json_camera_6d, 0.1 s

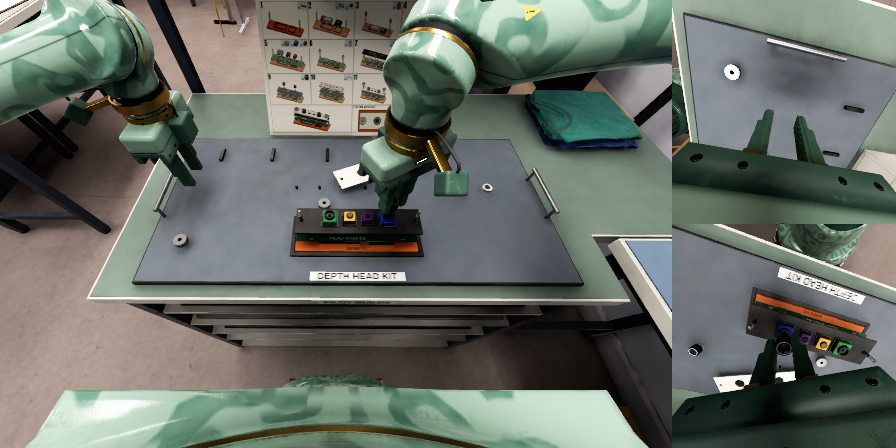R 89 -36 407, 0 53 85, -87 42 -26, 20. L -261 -94 466, -1 53 85, 2 -85 53, 29. Base. Head 0 58. Camera 453, 0 -53 -85
{"right": {"position": [0.089, -0.036, 0.407], "rotation": [0.495, 0.735, -0.463, -0.869, 0.422, -0.259], "gripper": 0.020}, "left": {"position": [-0.261, -0.094, 0.466], "rotation": [-1.000, -0.022, 0.003, 0.020, -0.849, 0.529], "gripper": 0.029}, "base": [0.000, 0.000, 0.000], "head": [0.000, 1.013]}

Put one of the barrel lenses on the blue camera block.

{"right": {"position": [0.089, -0.033, 0.411], "rotation": [0.493, 0.737, -0.462, -0.870, 0.419, -0.261], "gripper": 0.000}, "left": {"position": [-0.261, -0.094, 0.466], "rotation": [-1.000, -0.022, 0.004, 0.020, -0.849, 0.529], "gripper": 0.029}, "base": [0.000, 0.000, 0.000], "head": [-0.002, 1.010]}
